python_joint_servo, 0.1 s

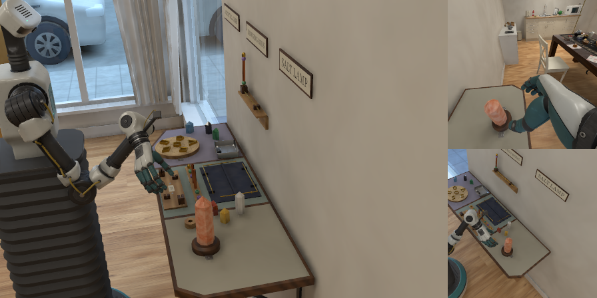R joints 18 1 118 -50 -108 97, 418 -375 257, 57 -24 -79, -39 -92 0, 79, tips 15 0 124, 21 93 126, 4 93 126, -13 93 122, -28 95 107. Torso joints 445. Base. Camera 330 -1784 1049, 17 88 -44, 98 -21 -4
arm.servo_j([0.308, 0.023, 2.066, -0.877, -1.881, 1.692])
arm.gripper.move(0.079)
arm.move_thumb(0.015, 0.000, 0.124)
arm.move_index(0.021, 0.093, 0.126)
arm.move_middle(0.004, 0.093, 0.126)
arm.move_ring(-0.013, 0.093, 0.122)
arm.move_little(-0.028, 0.095, 0.107)
torso.move(0.445)
base.move(0.000, 0.000, 0.000)

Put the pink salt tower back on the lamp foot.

arm.servo_j([0.312, 0.015, 2.062, -0.884, -1.878, 1.690])
arm.move_thumb(0.016, -0.001, 0.125)
arm.move_middle(0.004, 0.094, 0.126)
arm.move_ring(-0.013, 0.094, 0.122)
